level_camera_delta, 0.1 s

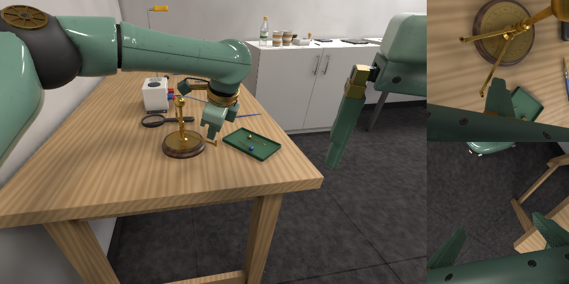R 177 126 144, 0 100 0, -90 0 44, 110. L -5 289 478, -17 94 29, 30 -23 93, 0. Camera 354, 0 55 84, 100 0 0

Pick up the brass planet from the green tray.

R500500500 L505480496500500500501
